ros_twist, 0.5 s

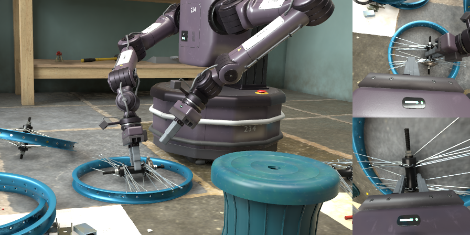R 412 239 43, -4 35 -94, -11 -93 -34, 30. L 363 344 152, 61 -8 -79, -6 -100 5, 0. Camera 858 1514 456, -41 -90 -18, -91 41 4

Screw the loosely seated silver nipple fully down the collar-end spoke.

right_twist: {linear: {x: 0.001, y: -0.014, z: 0.030}, angular: {x: 0.00, y: 0.00, z: 0.00}}
right_gripper: {position: 0.040}
left_twist: {linear: {x: 0.000, y: 0.000, z: 0.000}, angular: {x: 0.00, y: 0.00, z: 0.00}}
left_gripper: {position: 0.000}
